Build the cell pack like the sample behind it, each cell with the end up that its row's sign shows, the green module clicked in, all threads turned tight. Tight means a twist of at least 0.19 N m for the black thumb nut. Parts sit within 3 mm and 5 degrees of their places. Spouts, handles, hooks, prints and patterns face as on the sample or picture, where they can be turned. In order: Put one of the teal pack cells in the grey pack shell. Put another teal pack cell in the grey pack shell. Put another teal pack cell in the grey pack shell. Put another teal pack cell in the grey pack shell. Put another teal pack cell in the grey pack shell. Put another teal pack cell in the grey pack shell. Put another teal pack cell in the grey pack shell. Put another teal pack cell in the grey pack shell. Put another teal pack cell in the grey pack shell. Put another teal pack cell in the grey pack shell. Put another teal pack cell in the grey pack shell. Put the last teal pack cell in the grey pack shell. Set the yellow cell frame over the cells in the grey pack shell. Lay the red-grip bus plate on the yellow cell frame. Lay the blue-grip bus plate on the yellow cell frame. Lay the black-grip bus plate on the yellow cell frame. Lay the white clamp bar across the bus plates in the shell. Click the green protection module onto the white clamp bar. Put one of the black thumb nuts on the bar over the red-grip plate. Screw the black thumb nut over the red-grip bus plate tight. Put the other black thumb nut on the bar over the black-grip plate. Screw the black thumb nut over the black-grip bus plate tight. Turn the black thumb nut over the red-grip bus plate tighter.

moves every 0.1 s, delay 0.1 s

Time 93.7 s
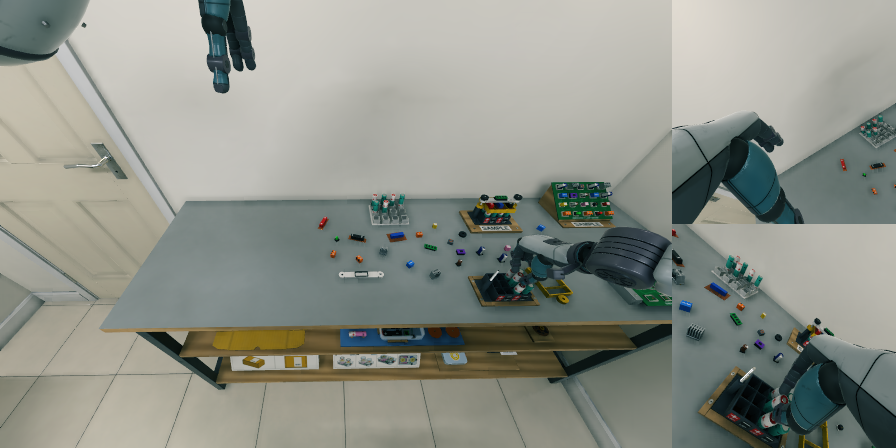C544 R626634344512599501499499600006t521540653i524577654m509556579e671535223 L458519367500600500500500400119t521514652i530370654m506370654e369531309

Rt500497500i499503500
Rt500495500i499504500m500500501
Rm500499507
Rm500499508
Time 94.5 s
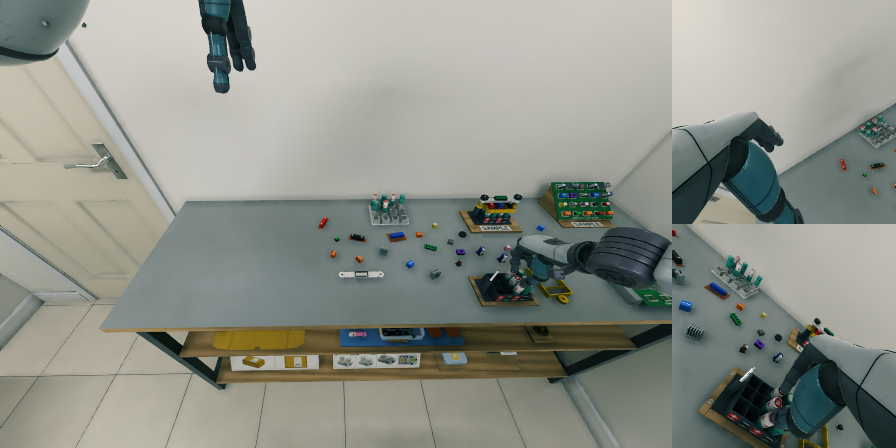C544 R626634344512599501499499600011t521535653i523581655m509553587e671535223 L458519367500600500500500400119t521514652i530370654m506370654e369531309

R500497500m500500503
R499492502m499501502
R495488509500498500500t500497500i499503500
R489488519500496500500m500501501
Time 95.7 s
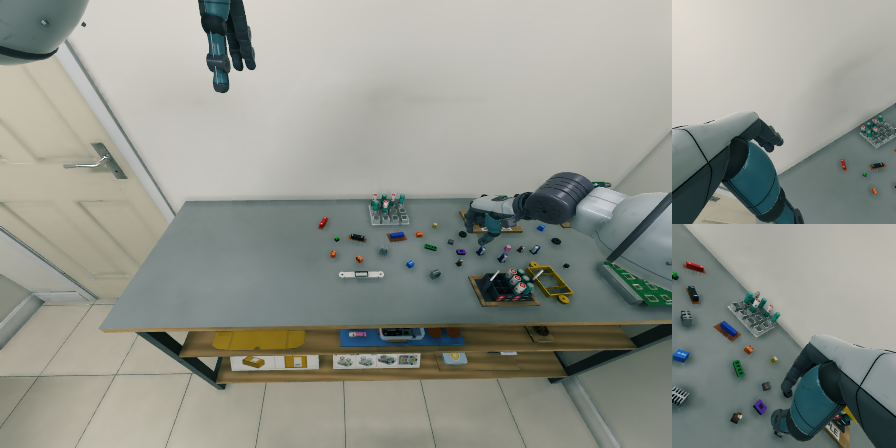C544 R605627378509600503473500596016t521532653i523584655m508554593e665559250 L458519367500600500500500400119t521514652i530370654m506370654e369531309

R469499547500490500500
R469498547501490500500
R470497548501490500500e471514546
R469498547500490501500
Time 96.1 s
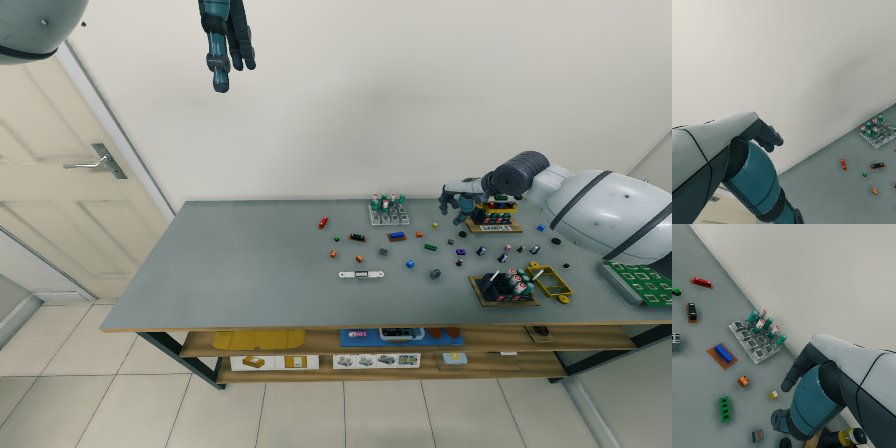C544 R592626398508600503459500591016t521532653i523584655m508554593e654569270 L458519367500600500500500400119t521514652i530370654m506370654e369531309

R469498547500489501500
R469499547500489501500
R470498548501490500500
R470497548501490500500
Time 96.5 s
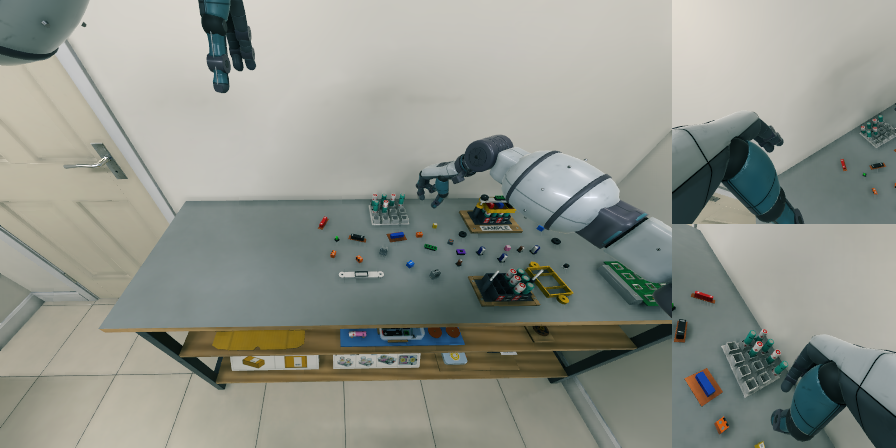C544 R579626418506600503445500584016t521532653i523584655m508554593e639574290 L458519367500600500500500400119t521514652i530370654m506370654e369531309

R471498545500491500500
R474499540500492501500e458496537
R481502530501494500500
R490506518501496500500
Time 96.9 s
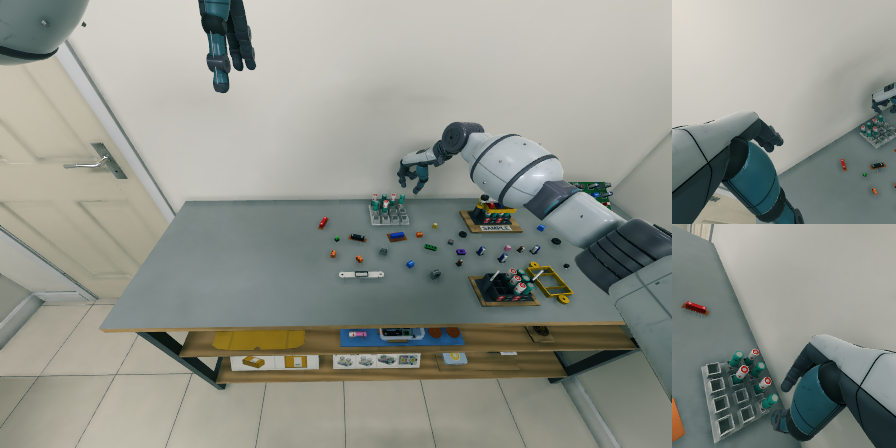C544 R568625436504600503435500576016t521532653i523584655m508554593e621574307 L458519367500600500500500400119t521514652i530370654m506370654e370531309

R496507507
R500504502
hold
hold
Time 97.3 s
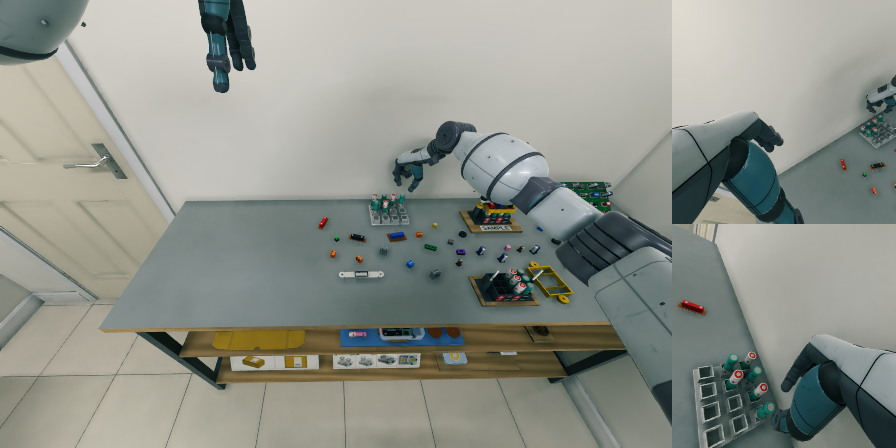C544 R566627439504600504433500574016t521532653i523584655m508554593e615574312 L458519367500600500500500400119t521514652i530370654m506370654e369531309

hold
R499506500
R499512500
R500519499
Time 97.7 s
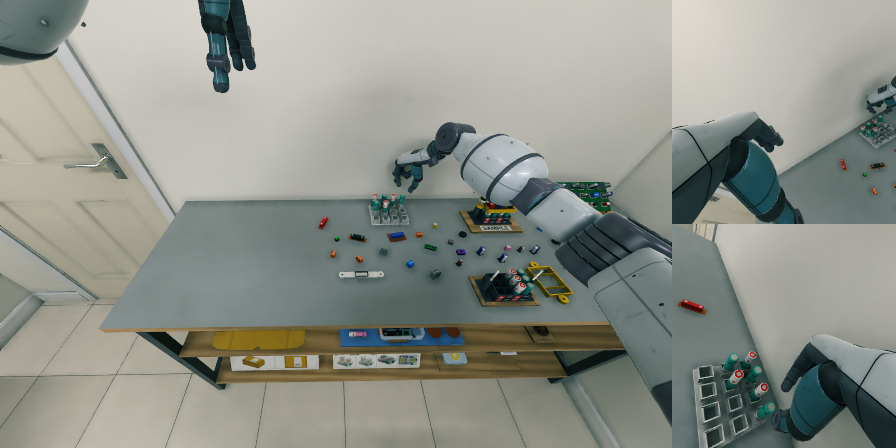C544 R566629439504600504433500574016t521532653i523584655m508554593e615575312 L458519367500600500500500400119t521514652i530370654m506370654e369531309

R500520500501499499500t500502500i500499500
R500520499t500505500i500495500
R499515500500500500500t501509500i501492500
R500507500t500510500i501490500
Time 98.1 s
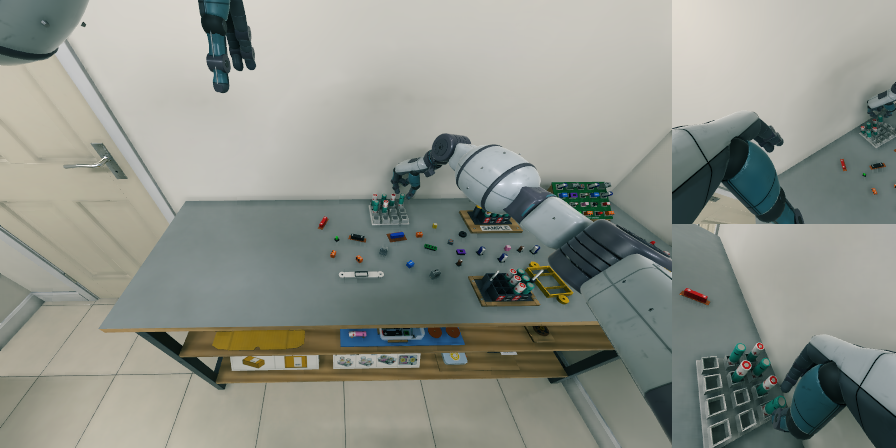C544 R566637439505600505432500574012t521535653i523582655m508554593e613578311 L458519367500600500500500400119t521514652i530370654m506370654e369531309

R500502500t500504499i500496499m500500499
Rt500498500i499500500m500501500
Rt501504498i501494498m500500499
Rt502511497i502488497m500500496
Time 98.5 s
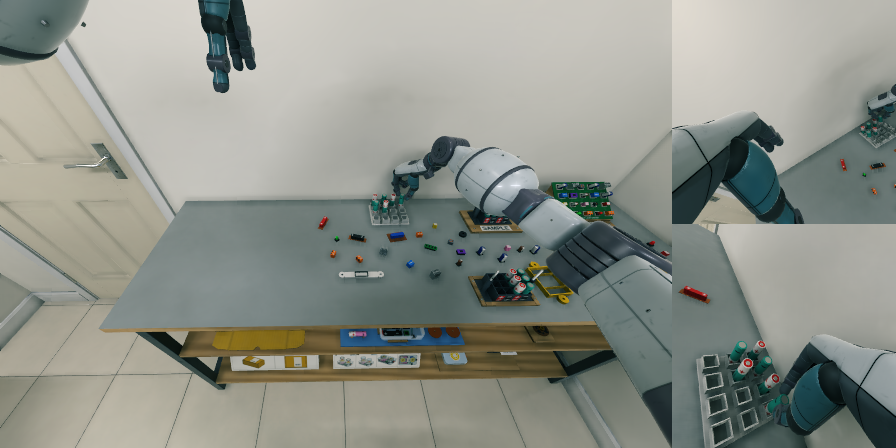C544 R566638439505600504433500574006t521539653i524577655m508555593e613579311 L458519367500600500500500400119t521514652i530370654m506370654e369531309

Rt502516495i503484495
R500499500m500500496
R500494500t501515496m500500496
R500486500m500500496
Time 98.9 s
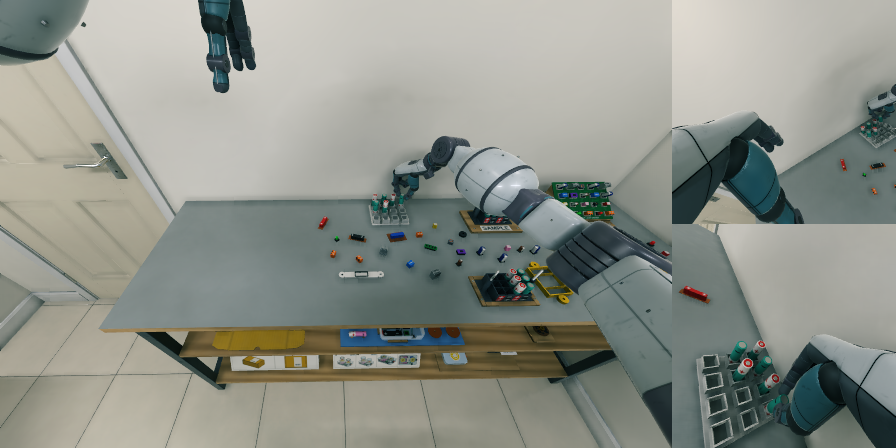C544 R566638439505600504433500574003t522541652i525574654m508554588e613579311 L458519367500600500500500400119t521514652i530370654m506370654e369531309

R502476498m500500496
R504469494500502500500m500500496e515486496
R510473483500504500500e526488486
R517481472500506500500t502514496m500500496e535493475
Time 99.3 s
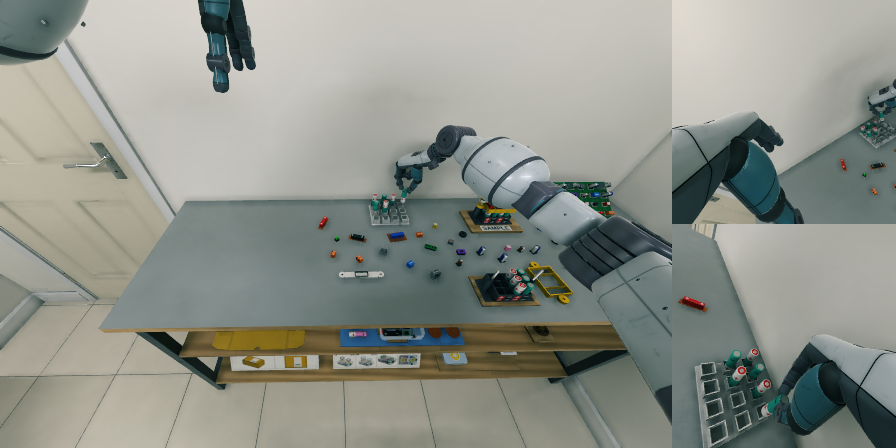C544 R567628437505600505434500575002t521542653i525574654m509555583e616576310 L458519367500600500500500400119t521514652i530370654m506370654e369531309

R525490461500509500500e543497465
R529494455500511501500e547497458
R531496451499511501500m500501498
R531495451499511501500
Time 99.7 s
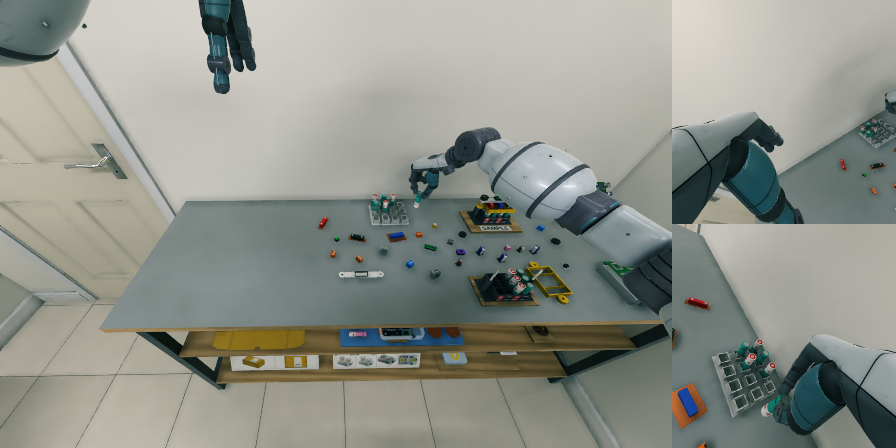C544 R577624421506600505445499583002t521542653i525574654m509555580e633574297 L458519367500600500500500400119t521514652i530370654m506370654e369531309

R531495451499512500500
R531495451499512500500
R531495452499511500500
R531496452499511501500e532479453
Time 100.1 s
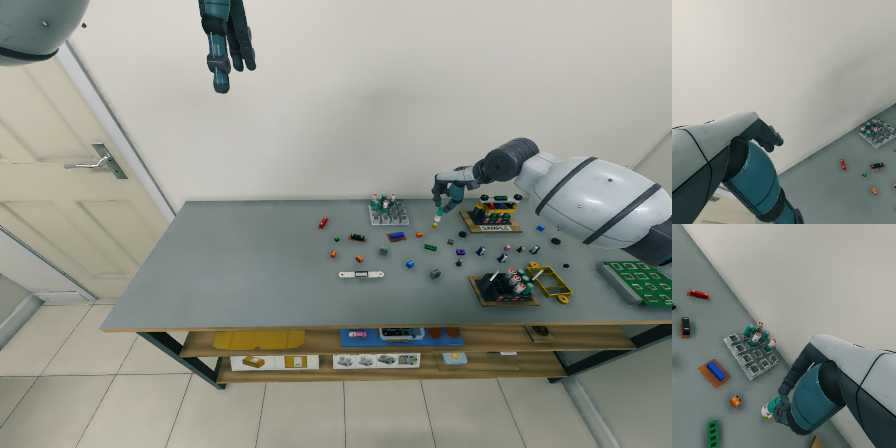C544 R590621400506600504459499591003t521542653i525574654m509556579e650570277 L458519367500600500500500400119t521514652i530370654m506370654e369531309

R531496451499511501500
R531495451499512500500
R531495451499512500500
R531495452499511500500t503514496
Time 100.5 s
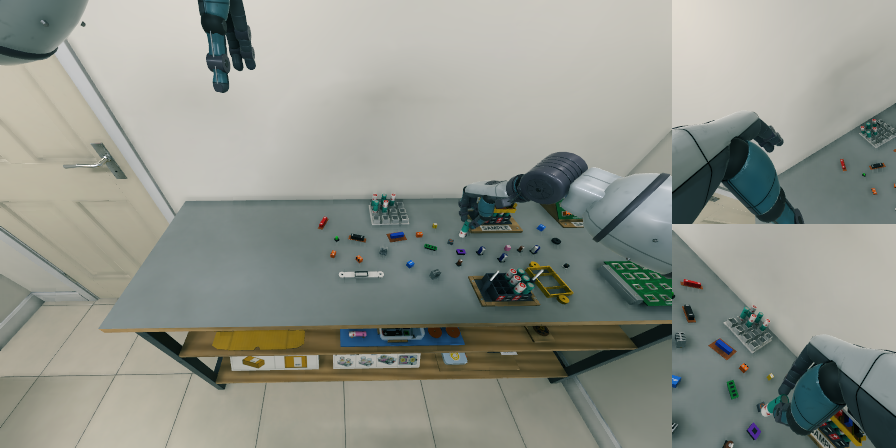C544 R602619379506600503475499597003t521542653i525574654m509556579e662561257 L458519367500600500500500400119t521514652i530370654m506370654e369531309

R531495452499511500500
R530496452499511500500
R528497456499510500500
R524499462499509500500
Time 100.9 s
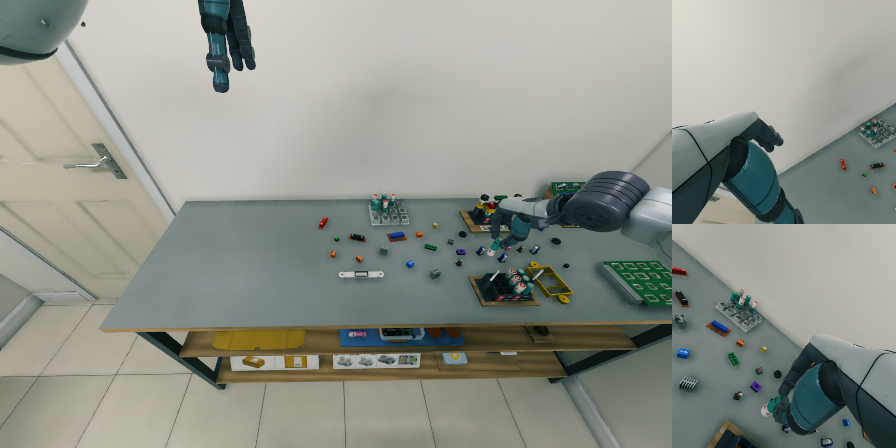C544 R615617359507600501491499600003t522541653i525574654m509556579e669546236 L458519367500600500500500400119t521514652i530370654m506370654e369531309

R516502475500506500500
R509506486499504500500
R503506495
hold
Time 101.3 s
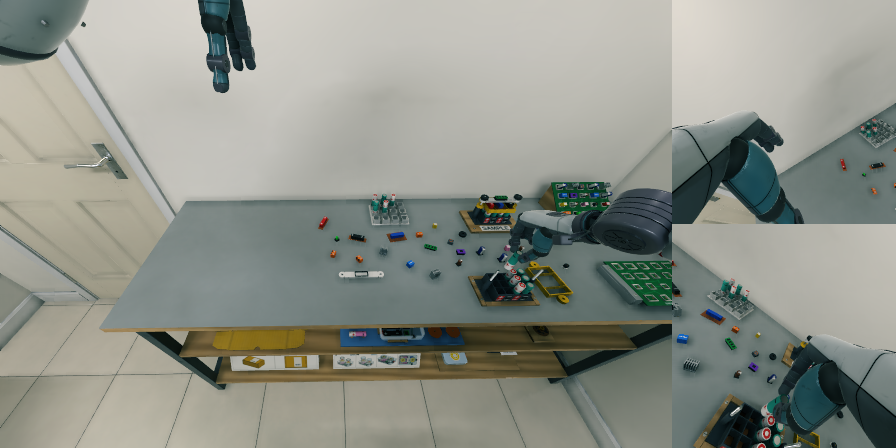C544 R621619350507600501499500600003t522541653i525574654m509556579e671536225 L458519367500600500500500400119t521514652i530370654m506370654e369531309

hold
hold
R500505500501500500500
R500512500
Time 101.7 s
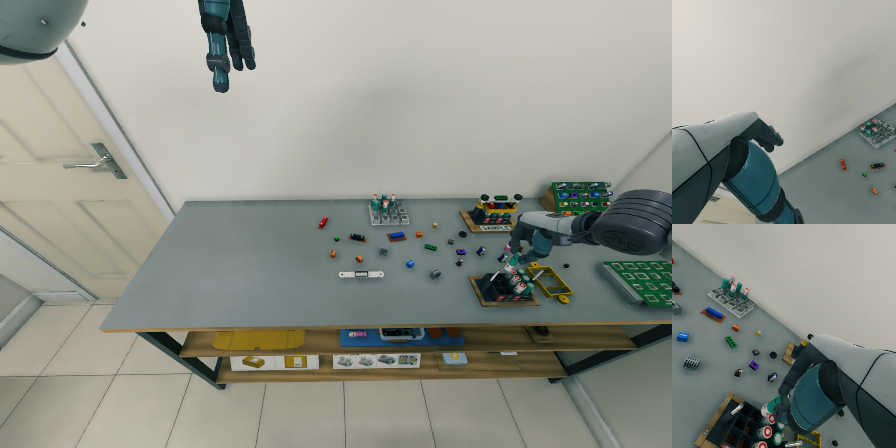C544 R621619350507600500499500600003t522541653i525574654m509556579e671536225 L458519367500600500500500400119t521514652i530370654m506370654e369531309

R500522500501500500500
R500527501
R500530500
R500529500t503511497i501490497
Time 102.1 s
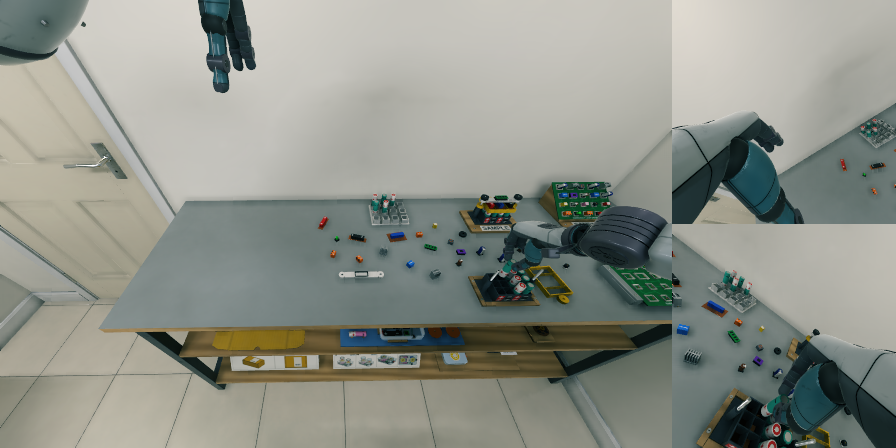C544 R621628350507600501499499600003t522541653i525574654m509556579e671538226 L458519367500600500500500400119t521514652i530370654m506370654e369531309

R500524499t501504499i500497499
R500517499t500499500i500501500
R500508500
Rt499499500
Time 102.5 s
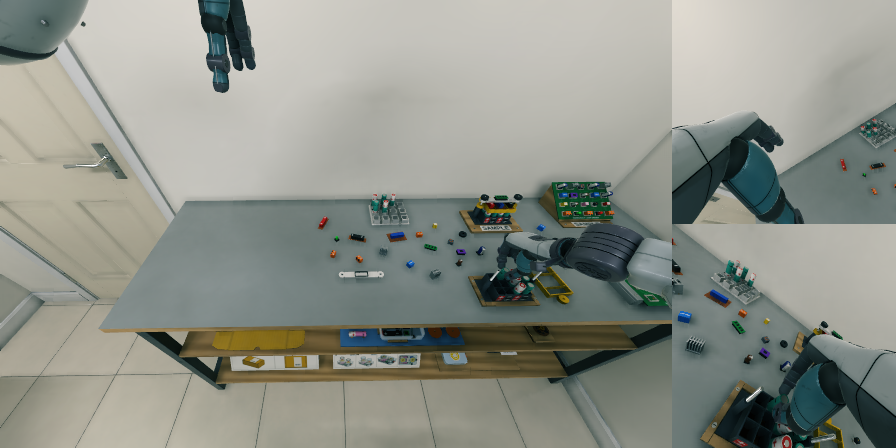C544 R621637350507600501499499600005t522540653i524576655m509556579e671542229 L458519367500600500500500400119t521514652i530370654m506370654e369531309

Rt500499500i500501500
Rt500497500i500503500
Rt500496500i500504500
Rt500497500i500502500m500500501
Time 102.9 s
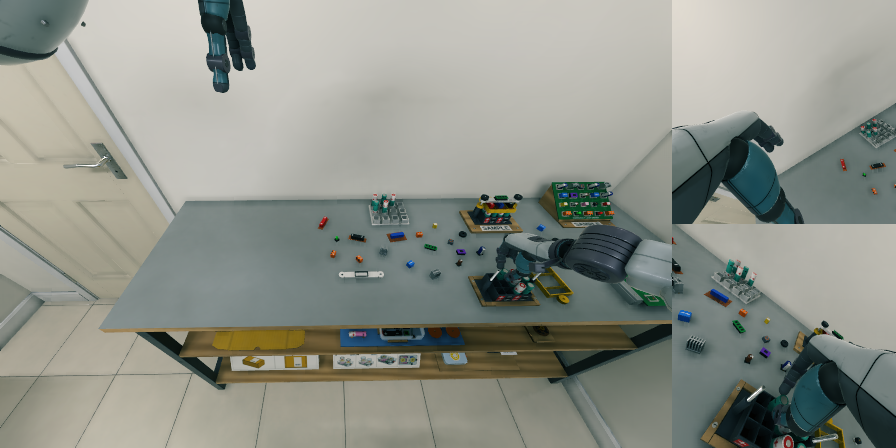C544 R621638350507600501499499600008t522538653i524578655m509556579e671543229 L458519367500600500500500400119t521514652i530370654m506370654e369531309

Ri499502500m500499506
R500499500t500499500m500498509
R500494500m500498509
R499487501i499501500m500500507
